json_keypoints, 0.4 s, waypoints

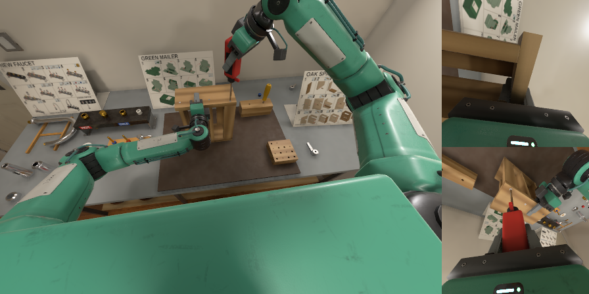R 596 -116 436, 36 37 -85, -71 71 1, 42. L 638 13 276, 100 -2 0, 0 0 100, 18. Base. Head -9 58. Camera 125 -11 700, 52 -8 -85, -15 -99 0
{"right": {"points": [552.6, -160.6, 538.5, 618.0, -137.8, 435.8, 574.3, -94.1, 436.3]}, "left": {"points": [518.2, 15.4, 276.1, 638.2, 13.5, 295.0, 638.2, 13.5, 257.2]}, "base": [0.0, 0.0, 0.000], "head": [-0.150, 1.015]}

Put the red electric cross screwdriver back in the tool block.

{"right": {"points": [575.4, -179.9, 534.8, 641.5, -163.0, 432.8, 610.6, -121.5, 432.7]}, "left": {"points": [517.7, 15.7, 276.6, 637.5, 14.0, 287.8, 637.7, 13.9, 267.8]}}
